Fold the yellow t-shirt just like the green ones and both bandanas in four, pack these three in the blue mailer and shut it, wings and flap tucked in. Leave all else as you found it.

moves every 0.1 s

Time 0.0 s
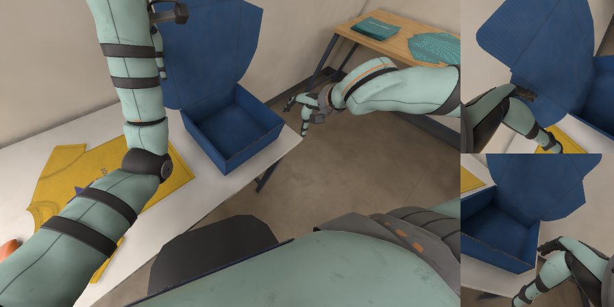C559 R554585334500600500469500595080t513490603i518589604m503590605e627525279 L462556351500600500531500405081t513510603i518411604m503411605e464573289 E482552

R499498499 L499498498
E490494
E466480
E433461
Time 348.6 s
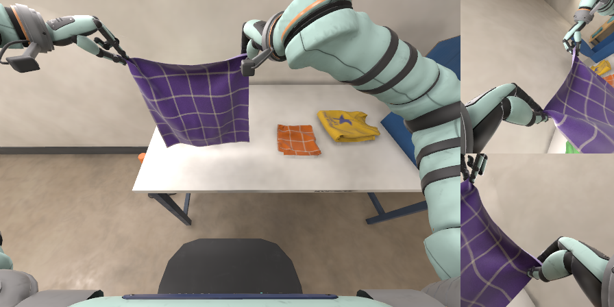C555 R512543353482586547470450581000t512532605i514543605m506538553e596544306 L439542352537585538440553440000t514466605i514456606m505462553e382565275 E500548

R506501495499499500500 L506499495499500501500
R511504490497499499500 L511501490
R517506486496498498500 L516502486498500502500
R521507483495497498500 L520503483497500503500
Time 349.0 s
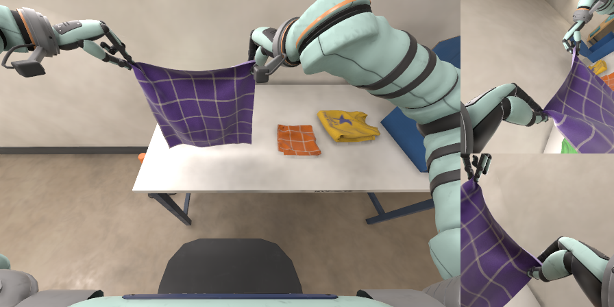C555 R517546348483589543467454582000t512532605i514543605m506538553e601544303 L444544348535587536439550438000t514466605i514456606m505462553e381564274 E500548

R523509481494497497500 L523503480497500503500
R525511480494497497500 L525504479497500503500
R526511480493497497500 L525505479496501504500
R526511479493497497500 L525505478496501504500
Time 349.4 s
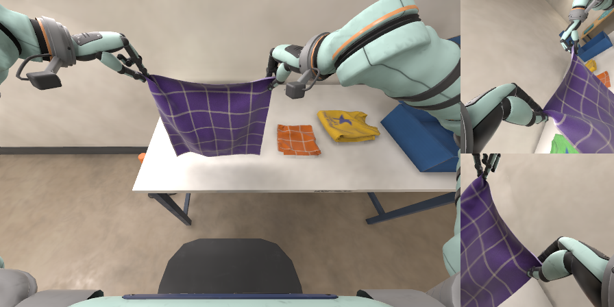C555 R528552340485593534461463585000t512532605i514543605m506538553e612544295 L455546340530590531436543436000t514466605i514456606m505462553e380560274 E500548

R526511479493497497500 L525505478496500503500e503493507
R525511479493497497500 L524504479496500503500
R523511481493497497500 L523504481497501503500
R521509484494497497500 L520504482497501503500
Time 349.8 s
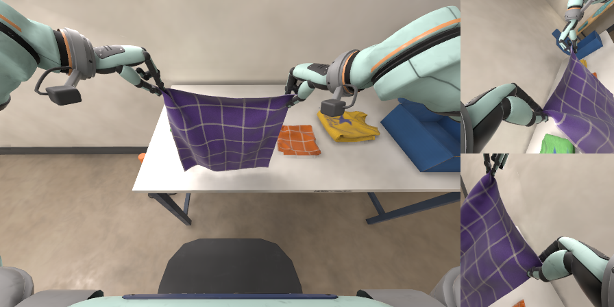C555 R537556332487596525457472586000t512532605i514543605m506538553e622543284 L464549332526593527435538434000t514466606i514456606m505462553e381555277 E500548

R517507487495498498500 L516503485
R512505489496499498500 L511501489498500501500
R506502493 L506500494
hold
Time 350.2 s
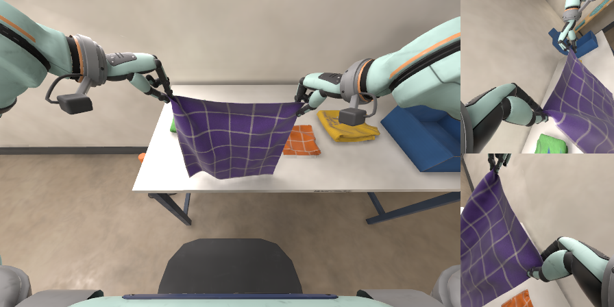C555 R543559327489597520454478586000t512532605i514543605m506538553e627542277 L469550327524594524434534433000t514467606i514456606m505462553e382553280 E500548

hold
hold
hold
hold
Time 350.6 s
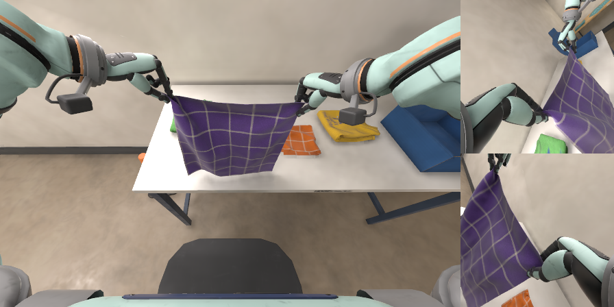C555 R543559327490598520454478586000t512532605i514543605m506538553e627542277 L469550327524594524434534433000t514467606i514456606m505462553e382553280 E500548

hold
R501498500 L501498499
hold
R500499499
